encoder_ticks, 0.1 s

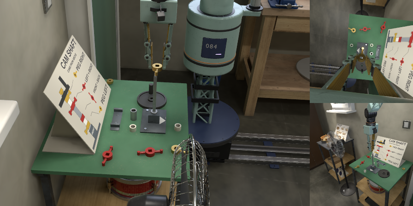R joints 22 32 99 1 48 -20, 745 -289 287, 1 1 -100, -4 -100 -1, 35. Torso joints 153. Camera 1955 -280 979, -81 -1 -59, -3 100 3
2302,2417,3178,2058,2590,1817,35,153

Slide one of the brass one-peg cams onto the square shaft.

2305,2422,3184,2047,2588,1799,0,153
